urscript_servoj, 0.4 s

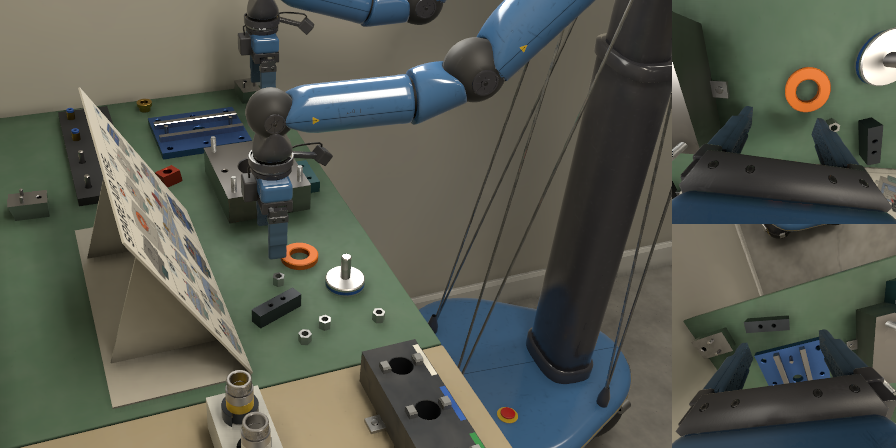R joints 3 22 84 0 -106 -3, 566 -240 951, 0 0 -100, 0 100 0, 94. L joints -2 36 52 0 -88 2, 639 191 899, 0 0 -100, 1 100 0, 84. Torso joints 779. Base. Camera 868 1286 1711, -24 -78 -58, -96 27 4
servoj([0.0501, 0.3877, 1.4664, -0.0002, -1.8544, -0.0501]) # right
rq_move(0) # right
servoj([-0.0434, 0.6301, 0.9027, 0.0000, -1.5331, 0.0346]) # left
rq_move(27) # left
set_torso([0.779])
set_base([0.000, 0.000, 0.0000])

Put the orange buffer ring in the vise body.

servoj([0.0496, 0.3861, 1.4701, -0.0003, -1.8559, -0.0497]) # right
servoj([-0.0196, 0.5355, 1.0906, 0.0002, -1.6261, 0.0108]) # left
